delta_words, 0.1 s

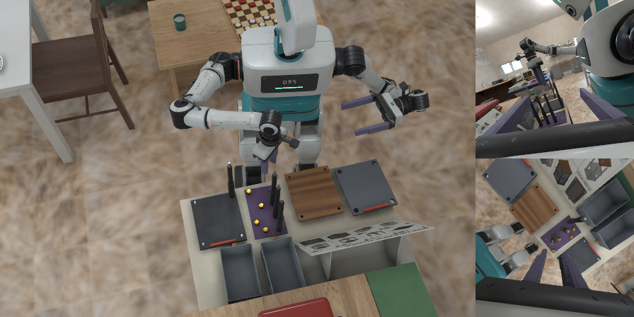R 63 1521 894, -1 100 0, -58 0 -81, 40. L 364 1486 1059, -97 7 -23, -22 19 96, 128. Base. Camera 1819, -3 85 52, 100 3 0

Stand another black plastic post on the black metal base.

R right 17 down 1 near 3 ccw 19 L right 0 tipaway 0
